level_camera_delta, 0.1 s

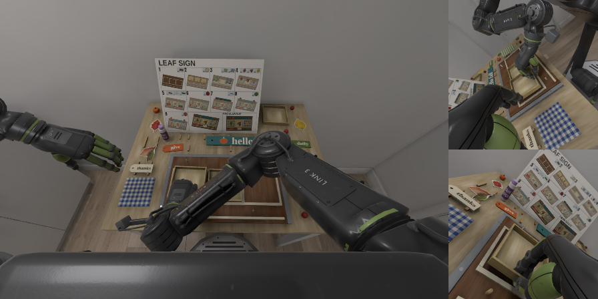R -132 556 185, 2 99 17, 2 -17 98, 0, tips 15 36 124, 23 50 125, 7 49 125, -10 43 56, -22 42 51. L -358 419 224, 0 100 0, -100 0 1, 96, tips 15 12 123, 21 -106 124, 4 -106 125, -13 -107 122, -28 -104 102. Base. Head 0 56. Camera 1408, 0 83 56, 100 0 0

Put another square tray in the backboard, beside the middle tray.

R499501499500494503500t501524490i497489495m498487492r500500500l501499501 L501500500500500500500 B500500500 E501500
